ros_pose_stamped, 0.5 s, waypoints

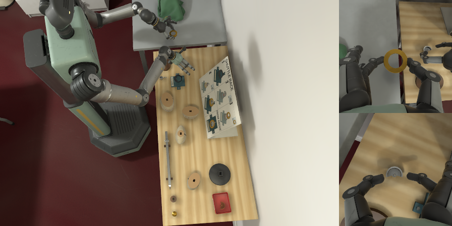R 634 65 28, 58 4 -81, 21 -97 10, 47, tips 0 -33 128, 23 102 129, 0 31 131, -23 103 129. L 603 240 131, 65 -21 -73, -31 -95 0, 46, tips 0 33 144, 23 -78 145, 0 -31 146, -23 -78 145. Base. Camera 320 -832 1548, 7 35 -94, 96 -28 -4
right_pose: {position: {x: 0.6340, y: 0.0646, z: 0.0275}, orientation: {x: 0.945, y: 0.118, z: 0.304, w: 0.017}}
right_gripper: {position: 0.0467}
right_thumb: {thumb_x: 0.0000, thumb_y: -0.0331, thumb_z: 0.1285}
right_index: {index_x: 0.0230, index_y: 0.1024, index_z: 0.1290}
right_middle: {middle_x: 0.0000, middle_y: 0.0313, middle_z: 0.1312}
right_ring: {ring_x: -0.0230, ring_y: 0.1027, ring_z: 0.1289}
left_pose: {position: {x: 0.6032, y: 0.2397, z: 0.1312}, orientation: {x: 0.920, y: -0.143, z: 0.361, w: 0.057}}
left_gripper: {position: 0.0458}
left_thumb: {thumb_x: 0.0000, thumb_y: 0.0326, thumb_z: 0.1443}
left_index: {index_x: 0.0230, index_y: -0.0782, index_z: 0.1447}
left_middle: {middle_x: 0.0000, middle_y: -0.0308, middle_z: 0.1457}
left_ring: {ring_x: -0.0230, ring_y: -0.0782, ring_z: 0.1447}
base: {forward: 0.0000, left: 0.0000, turn_left: 0.000}

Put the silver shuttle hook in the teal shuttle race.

right_pose: {position: {x: 0.6378, y: 0.0653, z: 0.0099}, orientation: {x: 0.943, y: 0.128, z: 0.307, w: 0.010}}
right_gripper: {position: 0.0471}
right_thumb: {thumb_x: 0.0000, thumb_y: -0.0334, thumb_z: 0.1285}
right_index: {index_x: 0.0230, index_y: 0.1025, index_z: 0.1289}
right_middle: {middle_x: 0.0000, middle_y: 0.0309, middle_z: 0.1311}
right_ring: {ring_x: -0.0230, ring_y: 0.1027, ring_z: 0.1288}
left_pose: {position: {x: 0.6031, y: 0.2397, z: 0.1314}, orientation: {x: 0.920, y: -0.144, z: 0.361, w: 0.057}}
left_gripper: {position: 0.0313}
left_thumb: {thumb_x: 0.0000, thumb_y: 0.0006, thumb_z: 0.1323}
left_index: {index_x: 0.0230, index_y: -0.0778, index_z: 0.1449}
left_middle: {middle_x: 0.0000, middle_y: 0.0165, middle_z: 0.1228}
left_ring: {ring_x: -0.0230, ring_y: -0.0778, ring_z: 0.1449}
base: {forward: 0.0000, left: 0.0001, turn_left: 0.000}
